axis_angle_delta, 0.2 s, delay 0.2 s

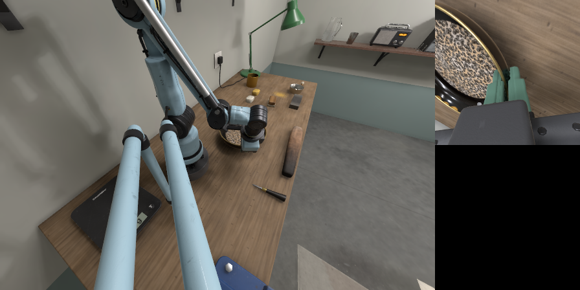R 221 -15 53, 11 36 -93, -26 -89 -38, 9. Camera 21 -362 468, 18 67 -72, 97 -26 0

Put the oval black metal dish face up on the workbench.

position: 0.1 0.0 -1.1; rotation: 0.96 -0.22 -0.19 1.0; gripper: 0.0
